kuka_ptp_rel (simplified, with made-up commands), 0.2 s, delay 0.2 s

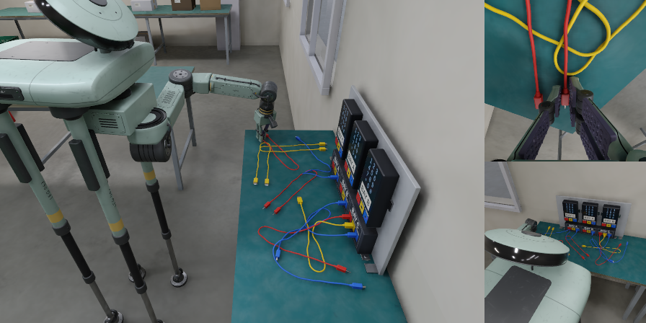R joints -97 102 96 96 -92 -89 -126, 542 444 26, -12 15 -98, -79 -61 0, 11. Torso joints 618. Base. Camera 673 -767 777, -15 79 -59, 99 17 -2

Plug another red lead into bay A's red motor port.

PTP_REL {A1 2.33, A2 0.67, A3 -1.20, A4 3.22, A5 1.73, A6 1.52, A7 10.56}
GRIP(0.0)
SET_torso({t1 1.0})
